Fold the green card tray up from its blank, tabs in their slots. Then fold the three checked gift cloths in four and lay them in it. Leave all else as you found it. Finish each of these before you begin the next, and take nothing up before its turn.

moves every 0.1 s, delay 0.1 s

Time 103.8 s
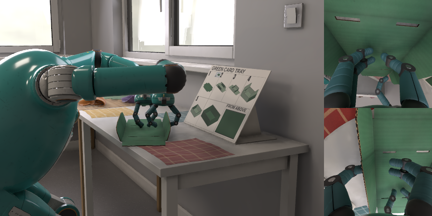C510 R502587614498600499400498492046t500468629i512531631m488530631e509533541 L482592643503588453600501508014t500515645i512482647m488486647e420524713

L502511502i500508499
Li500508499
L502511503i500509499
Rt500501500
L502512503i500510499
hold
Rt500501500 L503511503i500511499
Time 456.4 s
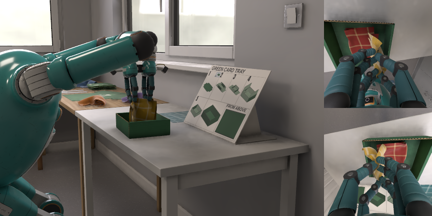C510 R473559619513598487467517593000t500490645i512504645m488503647e484508555 L488561625500598481534482408000t500501645i512487644m488492648e434510688

R502502494496500499500e497492500 L502502494496500498500
R502501495497500499500e497492499 L502501495497500499500
R502501496498500499500e498494499 L502501496498500499500
R501501498e498495500 L501501497
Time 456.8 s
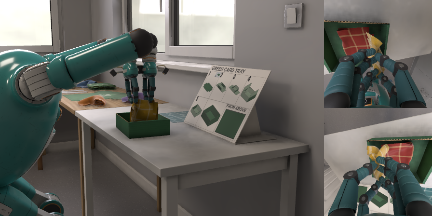C510 R474560617514597481467523592000t500490645i512504645m488503647e483506555 L489562622502597476534476409000t500501645i512487644m488492648e434512689

R500500499e499498500 L500500499499500500500
hold
hold
hold
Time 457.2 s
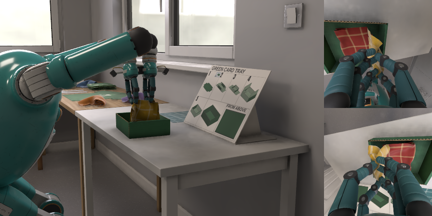C510 R474561616515597480467524591000t500490645i512504645m488503647e482505555 L489562621502597474533475409000t500501645i512487644m488492648e434512689

hold
R499501503 L499501503
R498501506499500500500 L498502506
R497502508 L497503508
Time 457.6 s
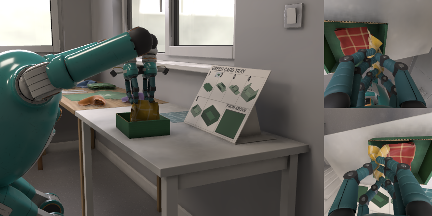C510 R474561616515597481467523591000t500490645i512504645m488503647e482505556 L489562622502597474533475409000t500501645i512487644m488492648e434512689

R497502509 L496503509
R497503510 L496502509
R496503510499500499500 L496503510499500500500
R496504510 L496504510
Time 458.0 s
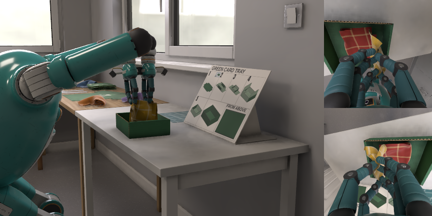C510 R473561620515597480467524591000t500490645i512504645m488503647e482505560 L487563626502597474533475409000t500501645i512487644m488492648e432513693

R496504511 L496505511499500499500
R496505511499500500500 L496505511e492499511
R495506512 L496506512499500500500
R495508512499500500500 L496507512
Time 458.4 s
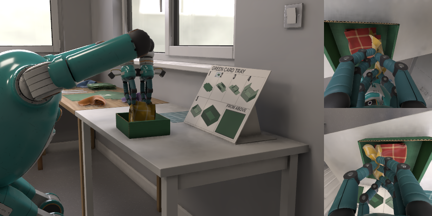C510 R471563625516596478467526591000t500490645i512504645m488503647e480506566 L486566630503596473533473410000t500501645i512487644m488492648e429514698

R495508512499500500500 L496508512499501500500
R496508512499500499500 L495508512499501499500
R496508512499500499500 L495508512499500499500
R495509512 L496509512
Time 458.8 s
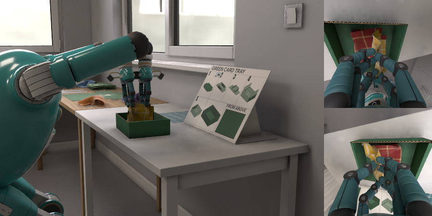C510 R469567630516596476468528590000t500490645i512504645m488503647e479508572 L484569635503596471532472410000t500501645i512487644m488492648e426516703

R495509512 L496509512
R495510512501500500500 L495510512
R495510512 L495509513501500501500
R496510511502500501500e497503508 L496510512
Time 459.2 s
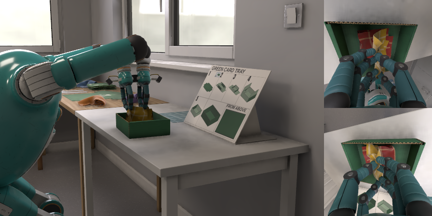C510 R467571635516596476468528590000t500490645i512504645m488503647e477511578 L482573640504596471532471410000t500501645i512487644m488492648e423518707

R496510510 L496510511501500501500
R497509508 L497510508
R498509505501499500500 L498509505502500500500
R499509503503500501500 L499509503503500501500
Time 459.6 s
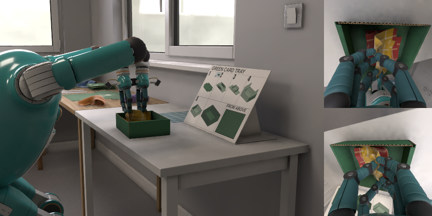C510 R465575640516596478467526591000t500490645i512504645m488503647e476512582 L480577645502596472533473410000t500501645i512487644m488492648e421520710

R500509501503500501500 L500509500503500501500
R500508499503500501500 L501509499503500501500
R500508499503500501500 L500508500503500501500
R500507500503500501500 L500507500503500501500
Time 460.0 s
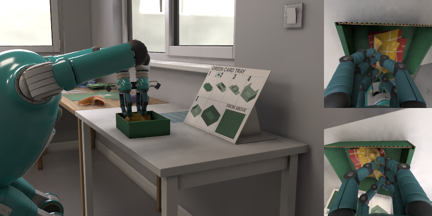C510 R465579640515597481467523592000t500490645i512504645m488503647e477515580 L480581646501597476533477408000t500501645i512487644m488492648e422521709

R500506500503500501500 L500506500503500501500
L500504500
hold
L500500500
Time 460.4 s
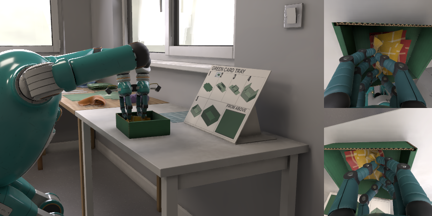C510 R465581640513598485467519592000t500490645i512504645m488503647e479516578 L480583646500598480533481408000t500501645i512487644m488492648e423521707

hold
hold
R501497498 L501496498
R501493496 L502493496
R502490495 L502490495
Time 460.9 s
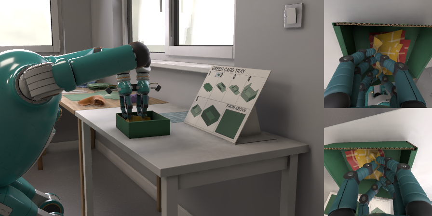C510 R465580640513598485467519592000t500490645i512504645m488503647e479516578 L480582645500598480533481408000t500501645i512487644m488492648e424521707

R502489495501500501500 L502489494
R502487494 L502487494501499500500
R503486493 L503486494
R503485493501500500500 L503485493501500501500
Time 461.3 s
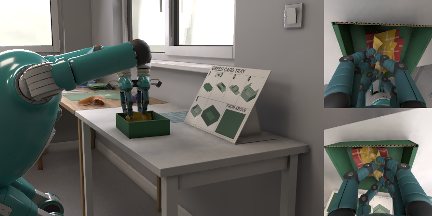C510 R466575638512598486466517593000t500490645i512504645m488503647e480514575 L481577643500598481534482408000t500501645i512487644m488492648e425519705

R503485492502500501500 L503485492502500501500e507489488
R503484491503500501500e503490484 L503484491503500501500e506487487
R504484491503500501500e502489484 L503484491503500501500
R504483491503500502500 L503484491503500502500
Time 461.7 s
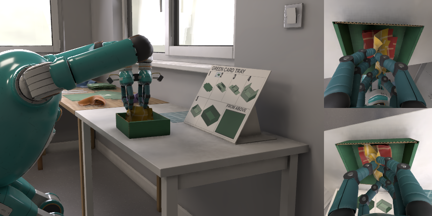C510 R468568634512599490466514593000t500490645i512504645m488503647e481510569 L482571640499599484534485407000t500501645i512487644m488492648e427514701

R503483492503500502500 L503483491503500501500
R503483493503500501500 L503482492504500501500
R502482494503500501500 L502482494504500501500
R502481495503500501500 L502482495503500502500
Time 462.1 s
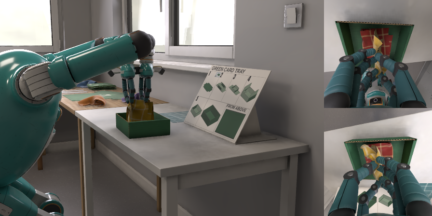C510 R469561631510599495466508594000t500490645i512504645m488503647e482507563 L483563636497599489534491407000t500501645i512487644m488492648e430510695

R502482496503500501500 L502482496503500502500
R502482497503500502500 L501482497503500501500
R501482498503500502500 L500482497503500501500
R501483499503501501500 L500483498503500501500
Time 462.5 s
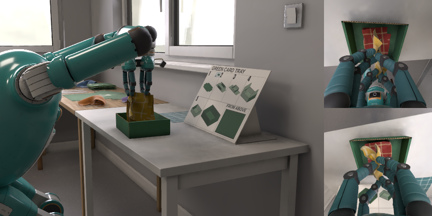C510 R469553629507600499465503594000t500490645i512504645m488503647e482505558 L484555635495600493535496406000t500501645i512487644m488492648e432506689

R501485499 L501484499
R500486500501500500500 L500486500501500500500
R499487501e497493499 L500487500501500500500
R500488500501500500500e497493499 L500489500
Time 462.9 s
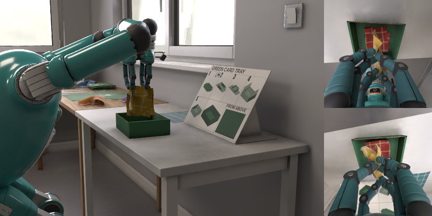C510 R469547629507600502466501594000t500490645i512504645m488503647e481502556 L484549634494600496535498406000t500501645i512487644m488492648e432502686

R501490500e498495498 L500490500501500501500
R500495500e499497499
Re499498500 L500499500
R500500500
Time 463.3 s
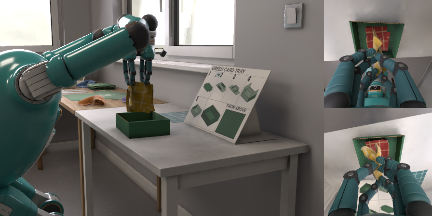C510 R469543629507600503466500594000t500490645i512504645m488503647e480500556 L484545634493600497535499406000t500501645i512487644m488492648e432501684

hold
hold
hold
L500500500
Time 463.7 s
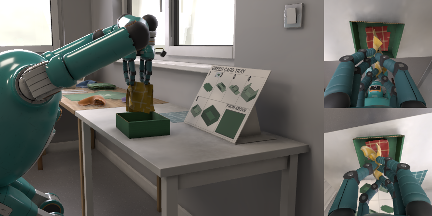C510 R469543629507600503466500594000t500491645i512504645m488503647e480500556 L484545634493600497535499406000t500501645i512487644m488492648e432501684

hold
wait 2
B500501500
B500503500
B500507500
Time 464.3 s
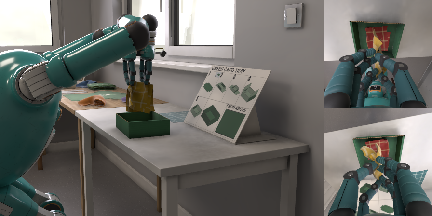C510 R469543629507600503466500594000t500490645i512504645m488503647e480500556 L484545635493600497535500406000t500501645i512487644m488492648e432501684

B500511500
B499515500
B499518500
B499521501
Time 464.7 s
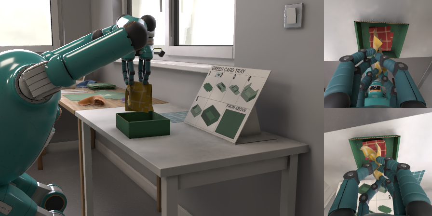C510 R467543634507600503466500594000t500491645i512504645m488503647e478500560 L482545639493600497535500406000t500501645i512487644m488492648e430501688

B499523501
B499526500
B499529500
B499532500
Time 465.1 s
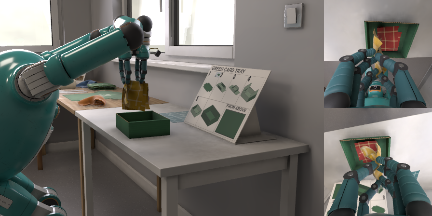C510 R463543644507600503466500594000t500490645i512504645m488503647e474500569 L478545649493600497535500406000t500501645i512487644m488492648e426501697

B499534501
B499535501
B499536501
B499538500
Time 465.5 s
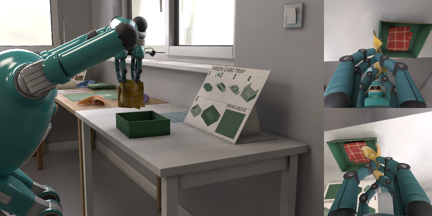C510 R457543658507600503466500594000t500491645i512504645m488503647e469500583 L472545663493600497535499406000t500501645i512487644m488492648e420501711

B499539500
B499539501
B498539501
B498539500
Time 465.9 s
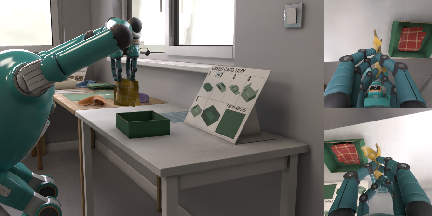C510 R450543674507600503466500594000t500490645i512504645m488503647e462500599 L465545679493600497535499406000t500501645i512487644m488492648e414501726

B499538500
B499537501
B499535501
B499534500
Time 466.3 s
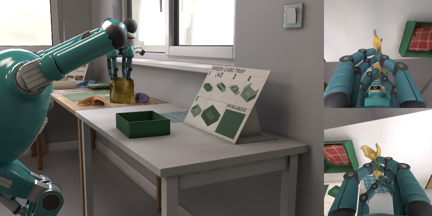C510 R444543689507600503465500594000t500491645i512504645m488503647e456500614 L459546694493600497535499406000t500501645i512487644m488492648e407501742

B499532500
B499530501
B499527501
B499524500
